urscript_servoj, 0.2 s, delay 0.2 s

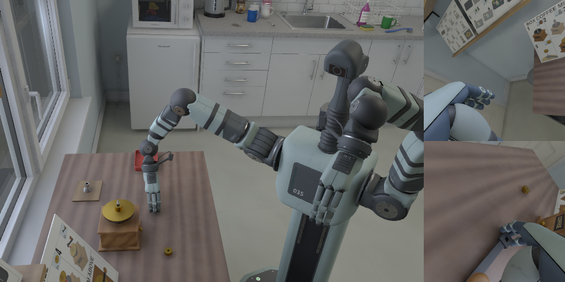R joints 141 50 -65 96 -51 -32 -97, 242 -541 17, -12 -11 -99, 67 73 -16, 81, tips 12 -27 93, 19 103 95, 3 108 94, -12 100 96. L joints 170 9 51 74 75 -48 -33, 452 109 505, 0 0 -100, -100 0 0, 81, tips 13 10 103, 18 -89 104, 3 -89 105, -11 -90 102. Torso joints 645. Base. Camera 1088 230 1023, -71 -45 -54, -57 82 7
servoj([2.4633, 0.8756, -1.1422, 1.6734, -0.8915, -0.5634, -1.6941]) # right
rq_move(0) # right
set_thumb([0.012, -0.027, 0.093]) # right
set_index([0.019, 0.103, 0.095]) # right
set_middle([0.003, 0.108, 0.094]) # right
set_ring([-0.012, 0.100, 0.096]) # right
servoj([2.9611, 0.1590, 0.8924, 1.2886, 1.3012, -0.8451, -0.5839]) # left
rq_move(0) # left
set_thumb([0.013, 0.010, 0.103]) # left
set_index([0.018, -0.089, 0.104]) # left
set_middle([0.003, -0.089, 0.105]) # left
set_ring([-0.011, -0.090, 0.102]) # left
set_torso([0.645])
set_base([0.000, 0.000, 0.0000])

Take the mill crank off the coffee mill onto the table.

servoj([2.5281, 0.8059, -1.2150, 1.7015, -0.9347, -0.6134, -1.6631]) # right
set_thumb([0.013, -0.027, 0.093]) # right
set_index([0.017, 0.109, 0.090]) # right
set_middle([0.004, 0.106, 0.093]) # right
set_ring([-0.009, 0.110, 0.087]) # right
servoj([2.9617, 0.1607, 0.8928, 1.2903, 1.3012, -0.8443, -0.5836]) # left
set_base([0.000, 0.000, 0.0006])
